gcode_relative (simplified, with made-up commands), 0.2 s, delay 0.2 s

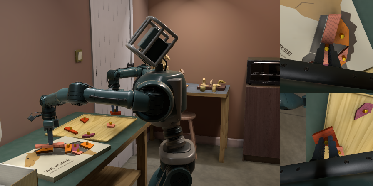R 303 -265 160, 0 -1 -100, 99 15 0, 12. L 572 72 80, 0 0 -100, 29 -96 0, 12. Base. Camera -27 1501 616, 10 -98 -20, -100 -10 -2

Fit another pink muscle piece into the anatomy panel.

T1 G91 G1 X0.0 Y0.0 Z0.0 A0.0 B0.0 C0.0 S0.0
T2 G91 G1 X-0.1 Y0.2 Z-2.3 A1.0 B-0.8 C0.2 S0.4
